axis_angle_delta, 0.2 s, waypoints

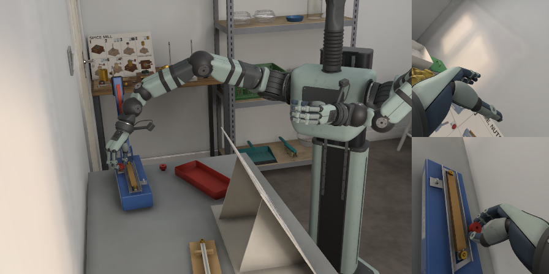R 570 -544 82, 0 0 -100, 100 -5 0, 18, tips 14 22 104, 20 53 105, 5 53 105, -8 34 50. L 485 46 356, 37 -91 17, -92 -39 -10, 81, tips 13 10 103, 18 -89 104, 3 -89 105, -11 -90 102. Base. Camera 1606 509 755, -77 -52 -37, -54 84 -4

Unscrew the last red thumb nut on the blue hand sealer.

right position: 0.1 0.1 0.1; rotation: 0.29 0.63 -0.72 0.2; gripper: 0.3; thumb: 0.0 1.1 -0.3; index: -0.1 -0.4 -0.1; middle: 0.0 -0.4 -0.2; ring: 0.0 0.0 -0.1
left position: 0.0 0.2 0.0; rotation: -0.92 -0.34 0.18 0.2
base: 0.0 0.0 0.0
